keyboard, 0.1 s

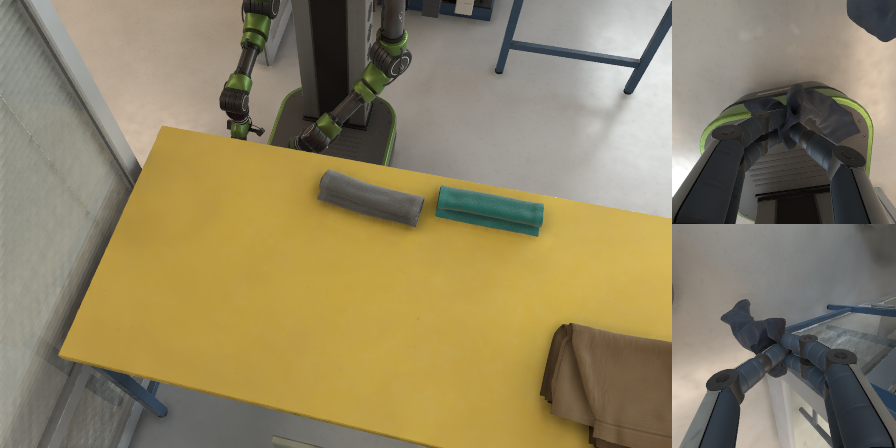R -387 1806 1226, -13 82 -56, -20 -57 -80, 0, tips 0 -7 145, 12 6 147, -12 6 147. L -180 1909 1256, 0 100 0, -86 0 50, 0, tips 0 11 146, 12 -5 147, -12 -5 147. Base. Camera 2328, -3 88 47, 100 3 0

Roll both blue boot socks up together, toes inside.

R> r9 L> r8
